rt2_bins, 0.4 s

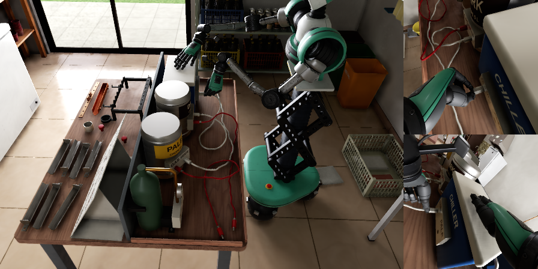R 601 -57 181, 12 18 -98, 53 82 22, 30, tips 55 104 74, 27 143 97, 4 155 100, -18 145 97, -40 122 85. L 515 46 94, 45 -35 -82, 6 -90 42, 0, tips 13 -42 123, 15 -62 126, 6 -43 70, -10 -41 62, -21 -40 57. Base. Camera 477 1453 1080, 3 -73 -68, -100 -4 0

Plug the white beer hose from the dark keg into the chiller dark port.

0 134 126 132 128 128 128 217 128 128 128 128 128 128 128 128 128 128 128 129 128 128 128 120 130 127 128 128 128 255 128 128 128 128 128 128 128 128 128 128 128 128 128 128 128 128 128 128
